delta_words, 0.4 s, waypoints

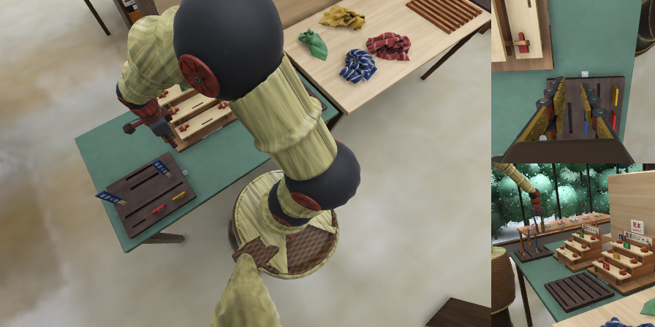R -282 699 363, 0 100 1, 57 1 -82, 24. Base. Camera 911, 0 93 36, 100 0 0

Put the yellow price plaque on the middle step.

R left 5 down 41 near 121 tipnear 1 B500500500
